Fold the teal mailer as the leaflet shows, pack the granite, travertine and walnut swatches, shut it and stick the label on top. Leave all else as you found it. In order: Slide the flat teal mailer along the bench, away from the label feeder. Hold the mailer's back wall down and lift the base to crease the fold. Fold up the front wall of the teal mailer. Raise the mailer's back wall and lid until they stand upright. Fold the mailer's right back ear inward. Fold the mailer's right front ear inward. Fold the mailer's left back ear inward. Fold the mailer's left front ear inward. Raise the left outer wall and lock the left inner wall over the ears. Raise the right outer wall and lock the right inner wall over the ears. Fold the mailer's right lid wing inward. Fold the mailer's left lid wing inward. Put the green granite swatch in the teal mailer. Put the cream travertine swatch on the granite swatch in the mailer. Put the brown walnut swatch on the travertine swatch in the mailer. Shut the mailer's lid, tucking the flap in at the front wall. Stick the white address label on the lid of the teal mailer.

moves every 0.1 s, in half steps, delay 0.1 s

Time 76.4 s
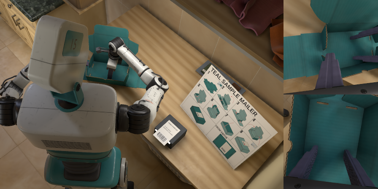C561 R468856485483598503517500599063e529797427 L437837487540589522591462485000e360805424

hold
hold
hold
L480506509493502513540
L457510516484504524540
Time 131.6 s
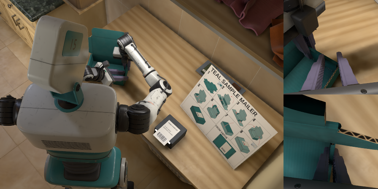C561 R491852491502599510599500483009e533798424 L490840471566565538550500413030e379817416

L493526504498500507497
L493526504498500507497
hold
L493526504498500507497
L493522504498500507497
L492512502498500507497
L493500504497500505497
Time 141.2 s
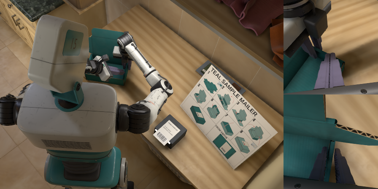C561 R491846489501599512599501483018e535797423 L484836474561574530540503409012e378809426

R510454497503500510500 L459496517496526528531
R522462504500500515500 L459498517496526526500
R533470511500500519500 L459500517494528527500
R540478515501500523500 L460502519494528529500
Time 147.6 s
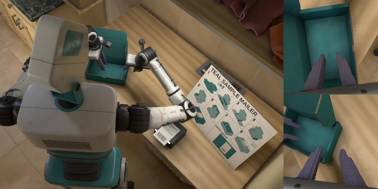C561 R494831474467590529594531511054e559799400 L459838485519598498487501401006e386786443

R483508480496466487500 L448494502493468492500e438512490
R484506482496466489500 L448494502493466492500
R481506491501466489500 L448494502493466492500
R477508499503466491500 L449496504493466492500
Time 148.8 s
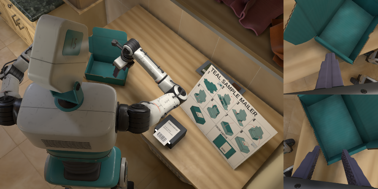C561 R481835472474596511565509576054e549796415 L432833494534594501555481418000e362791437

R474506519505466490500 L483490545486470496500
R470508532504466492500 L483492545486468496500
R470510545502466493500 L482492548488468495500
R468510552501464491500 L483490547488468495500
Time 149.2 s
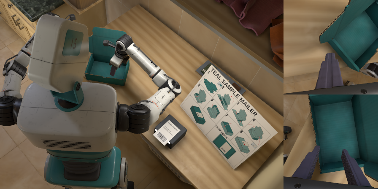C561 R475836477478597508543503590054e543793422 L428831503538593499571471436000e366787440

R467508556501464491500 L483492547486468496500
R469508554502468493500 L485492545488470495500
R481506533501480496500 L490494528493482498500
hold
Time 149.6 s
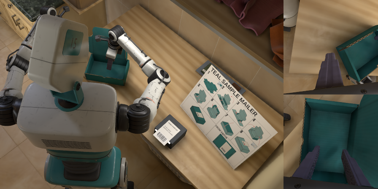C561 R468838489483599502519501598054e529787433 L425829513541591499582462457000e372780444

hold
hold
hold
hold
R500498500
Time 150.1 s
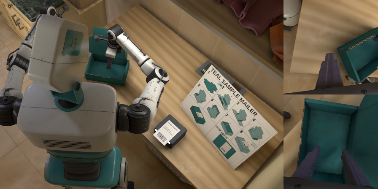C561 R468838489483599503519500598054e529787432 L425829513541591499582463457000e372780444

R499498498
hold
hold
hold
R500532500 L505502522500498500500
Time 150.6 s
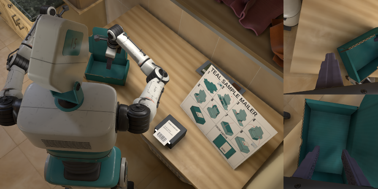C561 R468838489483598503519500598054e529787432 L425829513541591499582463457000e372780444

R500564500 L510504545
R503576501500498500500 L514504550500498500500
R503570501 L517504541
R500552500 L526504521
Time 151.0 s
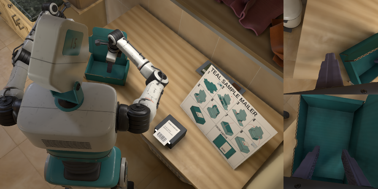C561 R468851489483599502518501598054e528792430 L427830522541591499583462458000e385769449

R499532498 L537502503
R500518500 L539504496
R500516500 L536504495
L519502488501498497500
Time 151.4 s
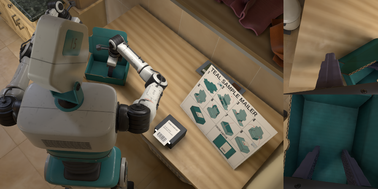C561 R468856489483598503518500598054e527794429 L434831522541591500583463458000e391768449

R500516500500500500500 L502498479503498497500
L489496472503498497500
L491492465503498497500
L490490455503498497500e433548473
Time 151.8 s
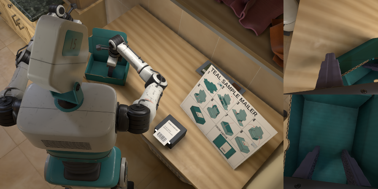C561 R468856489483598503518500598054e527794429 L435830517542591503583463459000e378780445

L493488445506496494500e429550468
L510488438510494493500e434554458
L527490439516494491500
L536494453520492490500
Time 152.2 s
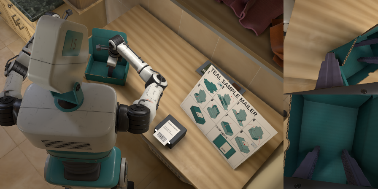C561 R468856489483599503518500598054e527794429 L434827507545589510583462460000e366789439

L542494472524488490500
L552494492526486490500
R500516500 L562496510526486490500
L565502534529486491500
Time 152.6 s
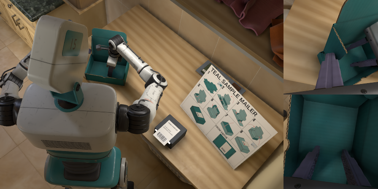C561 R468856489483599503518500598054e527794429 L444826500548581533585465462000e362800429

L559506546529488493500
L539510538522492495500
L519508526514494498500
hold
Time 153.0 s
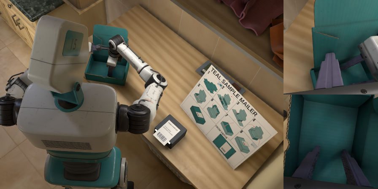C561 R468856489483598503518500598054e527794429 L454828508548572551587468463000e367804428

hold
L502502506
hold
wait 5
L491498492498502501500
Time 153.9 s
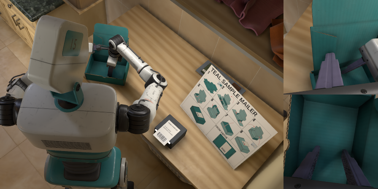C561 R468856489483598503518500598054e527794429 L454828508548571552587468463000e367805428

L466490465494504500500
L439488452488506502500
L432496465482508504500
L440504490482510504500
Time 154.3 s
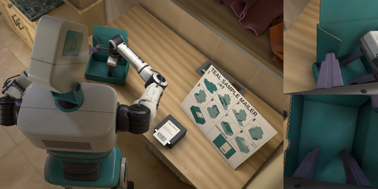C561 R468856489483598503518500598054e527794429 L445826501549574547586467462000e358803425

L458506507484508503500
L470506505487506504500
L469508482490506507500
L466512460490506509500
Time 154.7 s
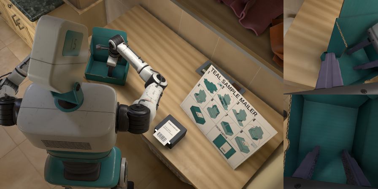C561 R468856489483598503518500598054e527794429 L437827500549579537585465461000e355800426

L465516450490506509500
L470512457492504507500
L485508478495502504500
L496504495
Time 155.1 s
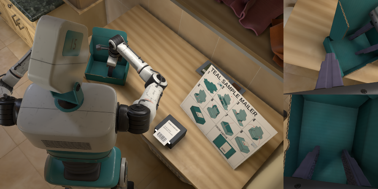C561 R468856489483598503518500598054e527794429 L430829491546584530586467460000e349800422

hold
hold
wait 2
L501502504
hold
